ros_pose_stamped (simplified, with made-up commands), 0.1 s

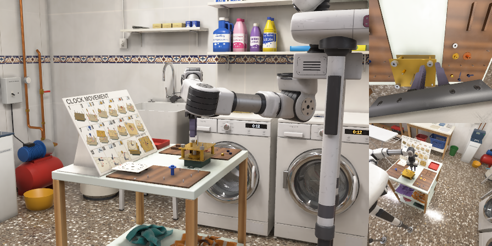R 636 -58 103, 0 -1 -100, 20 -98 1, 25. Base. Camera 53 1456 403, 37 -91 -16, -93 -38 0
pose: {position: {x: 0.6360, y: -0.0584, z: 0.1031}, orientation: {x: 0.995, y: 0.102, z: 0.002, w: 0.004}}
gripper: {position: 0.0250}
base: {forward: 0.0000, left: 0.0000, turn_left: 0.000}

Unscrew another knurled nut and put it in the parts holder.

pose: {position: {x: 0.6355, y: -0.0571, z: 0.0975}, orientation: {x: 0.994, y: -0.107, z: -0.001, w: -0.001}}
base: {forward: 0.0000, left: -0.0002, turn_left: 0.000}
